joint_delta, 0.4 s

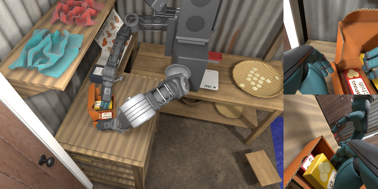R joints 91 2 -114 85 90 -24 -30, 469 202 109, 36 11 -92, -29 96 0, 50, tips 15 14 124, 21 79 126, 4 79 126, -12 74 121. L joints -33 129 -20 131 141 30 19, 419 327 114, 18 -55 -82, -93 -37 4, 52, tips 15 -13 124, 21 -80 125, 4 -81 125, -13 -81 121. Torso joints 748. Base. Camera 73 895 1216, 13 -59 -80, -98 -19 -2

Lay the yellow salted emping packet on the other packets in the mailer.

R461486484459526521436485t501526495i500484498m500489497r501498500 L505502497502500498502499t500500500i500500500m500499500r500500500 T498
